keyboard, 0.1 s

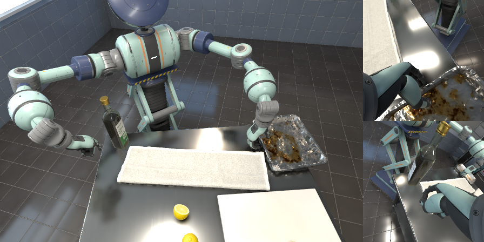R -409 703 500, -17 98 -12, 78 21 59, 0, tips 33 78 94, 29 110 121, 6 40 64, -10 38 59. L 326 811 643, 59 81 8, 80 -59 10, 39, tips 15 -20 125, 21 -73 125, 4 -74 125, -12 -74 122. Camera 842, -4 72 69, 100 5 0

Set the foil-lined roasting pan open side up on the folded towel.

L> x3 thumb 0 -4 0 index 0 2 0 middle 0 2 0 ring 0 2 0
